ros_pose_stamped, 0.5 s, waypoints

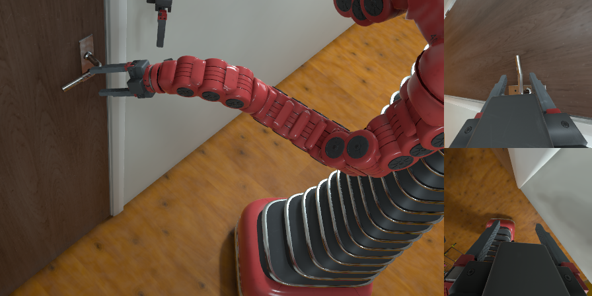R 645 -232 1061, 0 0 -100, 0 -100 0, 80. L 785 -51 1048, 86 -24 -45, 35 -36 87, 50. Camera 685 772 2009, -16 -55 -82, -99 4 17
right_pose: {position: {x: 0.6452, y: -0.2317, z: 1.0608}, orientation: {x: -1.000, y: 0.000, z: 0.001, w: 0.001}}
right_gripper: {position: 0.0800}
left_pose: {position: {x: 0.7848, y: -0.0512, z: 1.0484}, orientation: {x: 0.737, y: 0.425, z: 0.367, w: 0.375}}
left_gripper: {position: 0.0500}

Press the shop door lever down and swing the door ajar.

right_pose: {position: {x: 0.6455, y: -0.2318, z: 1.0603}, orientation: {x: -1.000, y: 0.000, z: 0.000, w: 0.000}}
left_pose: {position: {x: 0.8497, y: -0.0686, z: 1.0171}, orientation: {x: 0.736, y: 0.428, z: 0.367, w: 0.375}}
